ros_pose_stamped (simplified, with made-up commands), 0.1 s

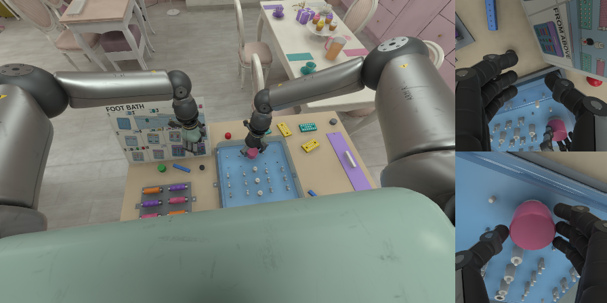R 475 -171 83, 0 0 -100, 41 -91 0, 56, tips 0 -36 145, 23 34 147, 0 37 147, -23 34 146. L 499 80 152, 0 0 -100, 89 -46 0, 32, tips 0 26 145, 23 -24 147, 0 -24 146, -23 -24 147. Base. Camera 120 -9 781, 46 -6 -89, -12 -99 0
right_pose: {position: {x: 0.4746, y: -0.1708, z: 0.0831}, orientation: {x: -0.978, y: -0.209, z: 0.002, w: 0.001}}
right_gripper: {position: 0.0555}
right_thumb: {thumb_x: 0.0000, thumb_y: -0.0364, thumb_z: 0.1448}
right_index: {index_x: 0.0230, index_y: 0.0344, index_z: 0.1469}
right_middle: {middle_x: 0.0000, middle_y: 0.0368, middle_z: 0.1467}
right_ring: {ring_x: -0.0230, ring_y: 0.0342, ring_z: 0.1464}
left_pose: {position: {x: 0.4986, y: 0.0795, z: 0.1525}, orientation: {x: -0.856, y: -0.518, z: 0.001, w: 0.002}}
left_gripper: {position: 0.0321}
left_thumb: {thumb_x: 0.0000, thumb_y: 0.0257, thumb_z: 0.1447}
left_index: {index_x: 0.0230, index_y: -0.0239, index_z: 0.1467}
left_middle: {middle_x: 0.0000, middle_y: -0.0241, middle_z: 0.1464}
left_ring: {ring_x: -0.0230, ring_y: -0.0239, ring_z: 0.1467}
base: {forward: 0.0000, left: 0.0000, turn_left: 0.000}

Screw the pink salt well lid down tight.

right_pose: {position: {x: 0.4742, y: -0.1700, z: 0.0827}, orientation: {x: -0.978, y: -0.209, z: 0.001, w: 0.001}}
right_gripper: {position: 0.0521}
right_thumb: {thumb_x: 0.0000, thumb_y: -0.0314, thumb_z: 0.1448}
right_index: {index_x: 0.0230, index_y: 0.0294, index_z: 0.1469}
right_middle: {middle_x: 0.0000, middle_y: 0.0380, middle_z: 0.1465}
right_ring: {ring_x: -0.0230, ring_y: 0.0292, ring_z: 0.1464}
left_pose: {position: {x: 0.4987, y: 0.0795, z: 0.1526}, orientation: {x: -0.856, y: -0.518, z: 0.001, w: 0.002}}
left_thumb: {thumb_x: 0.0000, thumb_y: 0.0258, thumb_z: 0.1446}
left_index: {index_x: 0.0230, index_y: -0.0233, index_z: 0.1467}
left_middle: {middle_x: 0.0000, middle_y: -0.0240, middle_z: 0.1464}
left_ring: {ring_x: -0.0230, ring_y: -0.0233, ring_z: 0.1467}
base: {forward: -0.0001, left: -0.0001, turn_left: 0.000}
